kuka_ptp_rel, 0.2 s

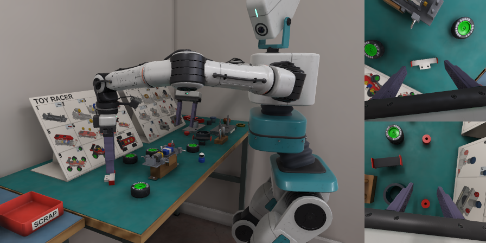R joints 99 63 -102 110 -79 70 -31, 446 -231 74, 8 28 -96, 97 -25 0, 66. L joints 100 38 -110 66 103 -81 -129, 579 306 61, 0 0 -100, -43 91 0, 105. Torso joints 302. Base. Camera 173 1067 392, 21 -95 -22, -98 -22 1

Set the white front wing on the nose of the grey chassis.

L: PTP_REL {A1 -0.56, A2 -0.04, A3 0.03, A4 -0.01, A5 -0.25, A6 0.50, A7 -0.18}
